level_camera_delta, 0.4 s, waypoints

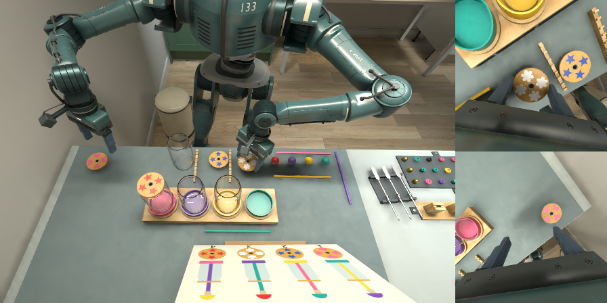R -366 562 385, -8 98 -15, -88 0 48, 86. L 84 669 388, -12 98 -13, -71 0 71, 68. Base. Camera 726, 2 84 53, 100 -2 0

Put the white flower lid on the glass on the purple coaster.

R500500500 L480370482500493500490 B500500500
